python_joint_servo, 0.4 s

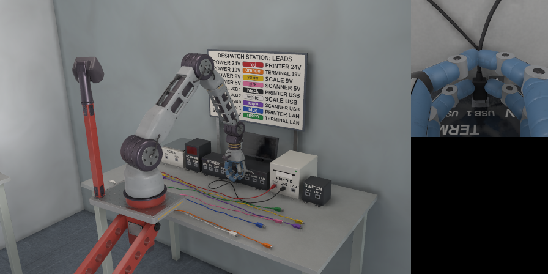R joints 16 40 112 -2 29 -99, 753 -144 851, -3 -1 -100, 10 100 -1, 0, tips 19 -6 144, 18 4 142, -18 13 145, -18 -14 145. Torso joints 441. Base. Camera -838 -1025 1661, 79 52 -31, 54 -84 -4
arm.servo_j([0.281, 0.707, 1.958, -0.033, 0.506, -1.727])
arm.gripper.move(0.000)
arm.move_thumb(0.019, -0.006, 0.144)
arm.move_index(0.018, 0.004, 0.142)
arm.move_middle(-0.018, 0.013, 0.145)
arm.move_ring(-0.018, -0.014, 0.145)
torso.move(0.441)
base.move(0.000, 0.000, 0.000)

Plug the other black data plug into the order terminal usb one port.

arm.servo_j([0.277, 0.718, 1.929, -0.031, 0.517, -1.726])
arm.move_thumb(0.019, 0.010, 0.136)
arm.move_index(0.018, -0.017, 0.130)
arm.move_middle(-0.018, -0.018, 0.129)
arm.move_ring(-0.018, 0.017, 0.129)
